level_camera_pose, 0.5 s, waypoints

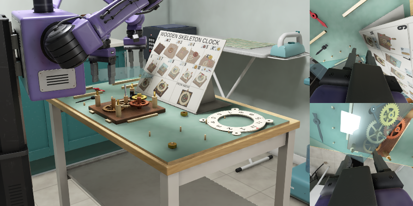R -205 364 1474, -1 100 -2, 87 0 -49, 66. L -88 359 1708, 2 100 2, 100 -2 -9, 32. Base. Camera 501, -1 30 95, 100 2 0
R449591618499600498587500451066 L478590677502600502600498491032 B500500500

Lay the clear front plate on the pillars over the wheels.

R464592590501600500598499483065 L472592651501600500597499524031
